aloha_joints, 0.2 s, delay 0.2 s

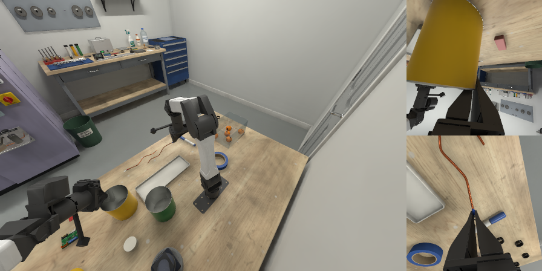R joints -15 14 100 63 93 93, 408 -356 73, 5 -7 -100, 95 -31 7, 5. L joints 42 -10 129 11 85 -5, 333 41 106, 51 -57 -65, 75 66 1, 4. Camera -104 -61 650, 49 -53 -69, -73 -68 0
[0.729, -0.168, 2.249, 0.195, 1.484, -0.092, 0.05, -0.258, 0.243, 1.738, 1.094, 1.623, 1.624, 0.06]

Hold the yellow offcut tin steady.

[0.729, -0.168, 2.249, 0.195, 1.484, -0.092, 0.00, -0.123, 0.096, 1.737, 1.077, 1.735, 1.542, 0.00]
